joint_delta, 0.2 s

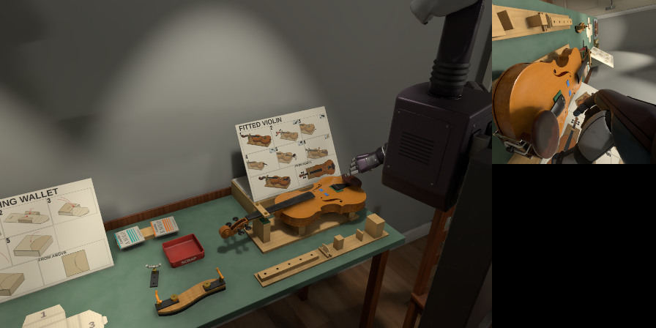R joints 40 77 -90 95 -132 -11 142, 430 -339 160, 65 -18 -74, 27 96 0, 41, tips 13 3 105, 12 76 106, 5 37 62, -8 34 55, -18 32 50. Torso joints 879. Base. Camera -255 787 903, 66 -57 -49, -65 -76 -1

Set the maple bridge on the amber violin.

R293500707581751528207486t500511500i500490500m500500499r500500500l500500500 B500500500
